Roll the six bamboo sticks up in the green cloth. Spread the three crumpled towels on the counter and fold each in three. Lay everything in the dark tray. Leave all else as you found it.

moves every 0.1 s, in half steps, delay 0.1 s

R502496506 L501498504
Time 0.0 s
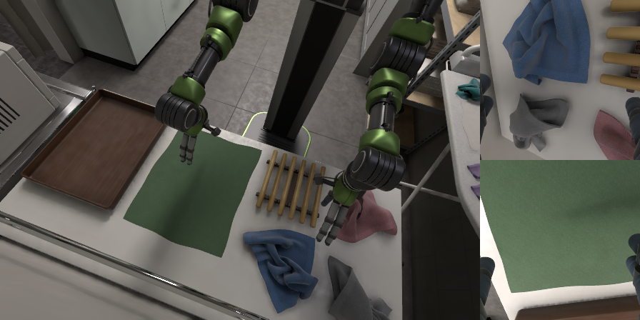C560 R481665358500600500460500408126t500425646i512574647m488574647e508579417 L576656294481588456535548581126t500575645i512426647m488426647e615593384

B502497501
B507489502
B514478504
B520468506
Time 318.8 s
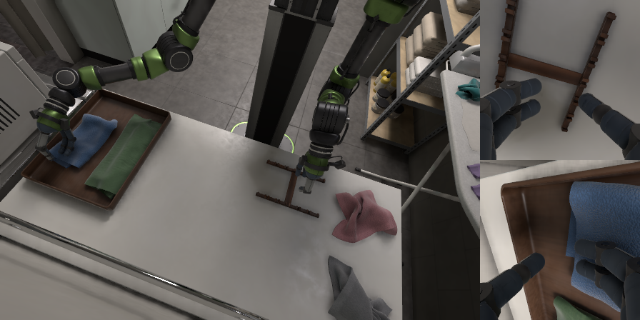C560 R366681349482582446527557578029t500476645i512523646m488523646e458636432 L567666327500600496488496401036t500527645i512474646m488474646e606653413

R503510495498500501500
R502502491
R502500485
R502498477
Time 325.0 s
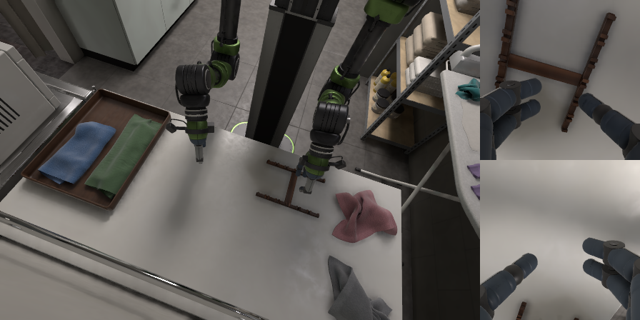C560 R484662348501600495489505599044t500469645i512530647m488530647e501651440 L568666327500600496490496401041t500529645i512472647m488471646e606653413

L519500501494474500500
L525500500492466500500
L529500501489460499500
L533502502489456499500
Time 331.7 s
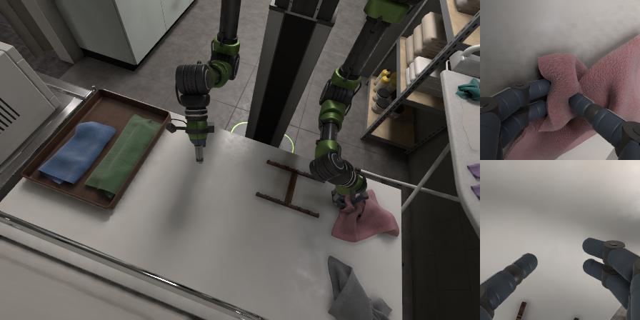C560 R484662348501600495489505599044t500469645i512530647m488530647e501651440 L615688319536592484592462492019t500518644i512482646m488482646e606652410

Li500499501m500499501
hold
Li500501500
L500500500501500502500t500495499i500505499m500505499
Lt500490497i500509497m500509497
L501502502502500506500t500487495i500511496m500511496
L501504502502500506500t500488496i500509497m500510497
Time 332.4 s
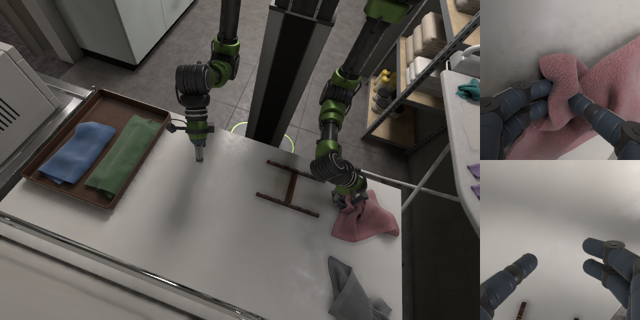C560 R484662348501600495489505599044t500469645i512530647m488530647e501651440 L615688318536592485593463492010t500514643i512487645m488486645e606652410

L501504502502500508500t500491497i500507498
L501504502502500508500
L501504502502500508500t500492497m500506498
Li500507498
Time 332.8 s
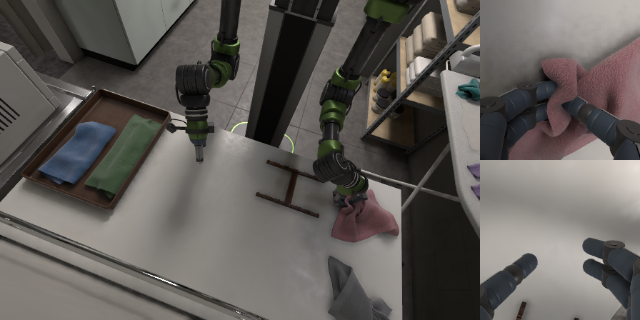C560 R484662348501600495489505599044t500469645i512530647m488530647e501651440 L615688318532594486594467492004t500510642i512490644m488490644e607652410

L501504502
hold
Lt500491497m500506498
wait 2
L501502502
L501500502501500502500m500506498
hold
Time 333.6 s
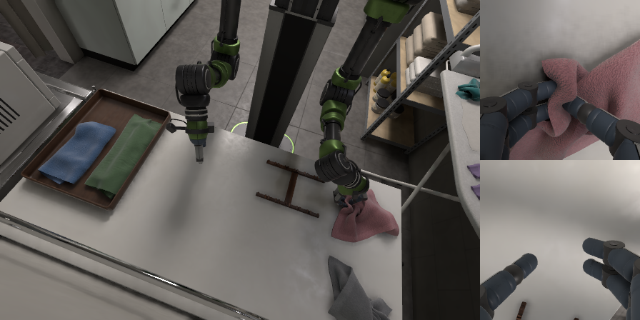C560 R484662348501600495489505599044t500469645i512530647m488530647e501651440 L615688319530594486595468492003t500510643i512490645m488490644e607652410

L501498502
L499496502501500502500
L499494502t500491496i500507497
L501494502501500502500
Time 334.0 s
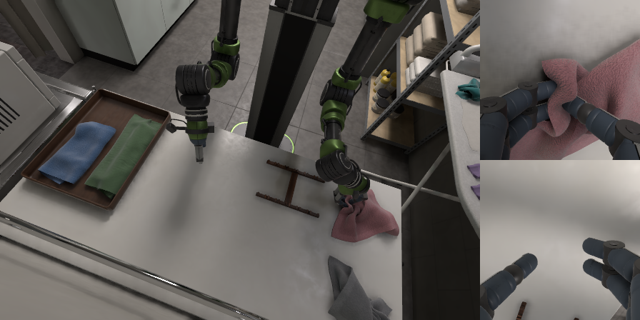C560 R484662348501600495489505599044t500469645i512530647m488530647e501651440 L614688319529595486595469492002t500510643i512490645m488490645e607652410

L501492502
hold
L499494502501500502500
L499494504
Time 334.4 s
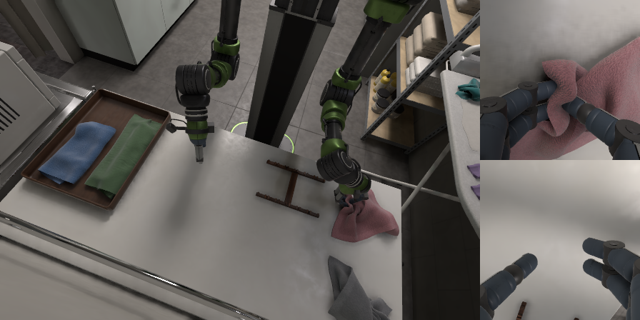C560 R484662348501600495489505599044t500469645i512530647m488530647e501651440 L614687319528595487595470491002t500510643i512490645m488490645e607652409

L501492504501502504500
L502490506502506506500
L502484508502510508500
L501478510504514509500m500507498
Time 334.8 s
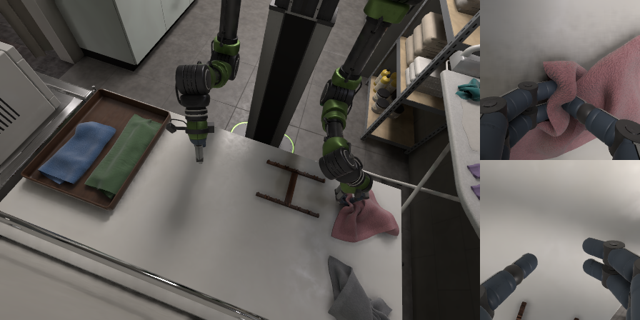C560 R484662348501600495489505599044t500469645i512530647m488530647e501651440 L614685319525596487596474487002t500509642i512490645m488490645e607652410

L501474510504516509500
L501474510505516511500
L501476512505516511500i500508497
L501476510505514511500
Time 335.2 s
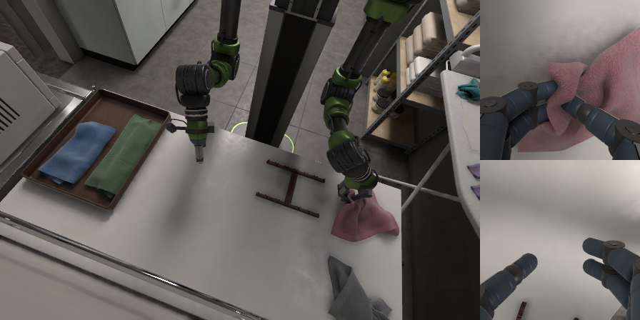C560 R484662348501600495489505599044t500469645i512530647m488530647e501651440 L614681321517598488595481477002t500509642i512490645m488491645e608653412

L502478508504512509500
L502484506502510508500
L502490506
L499494504501504502500
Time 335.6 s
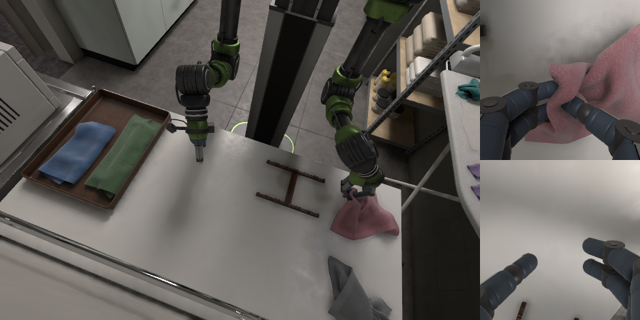C560 R484662348501600495489505599044t500469645i512530647m488530647e501651440 L614678322512599489595485472001t500509642i512490645m488491645e609653413

hold
L501498502
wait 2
L499500502
L495500503 B500502500
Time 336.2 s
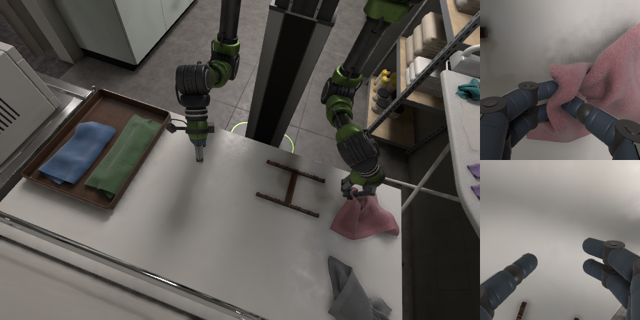C560 R484662348501600495489505599044t500469645i512530647m488530647e501651440 L614678322512599489595485471001t500509642i512490645m488491645e609653413

L491498506 B500505500
L487498507 B500507500
L484500508501500502500 B500509500
L477500508 B500511500
